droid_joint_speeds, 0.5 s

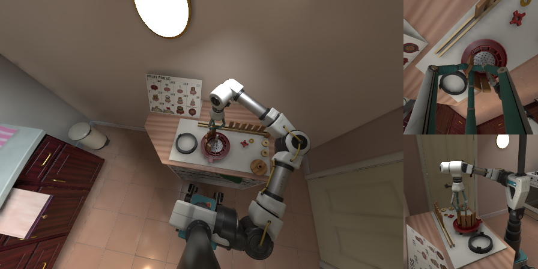R joints 110 17 -89 81 -77 97 38, 531 54 197, 2 1 -100, -89 -46 -3, 6, tips 0 -15 199, 5 4 197, -5 4 197. Torso joints 301. Base. Camera 104 13 946, 43 13 -90, 28 -96 0

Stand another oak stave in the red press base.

[-0.05, 0.05, 0.00, 0.08, -0.04, -0.07, -0.01, 1.00, 0.000, 0.000, 0.000, 0.000, 0.000, 0.000, 0.000, 0.000, 0.000, 0.000, 0.000, 0.000, 0.000]
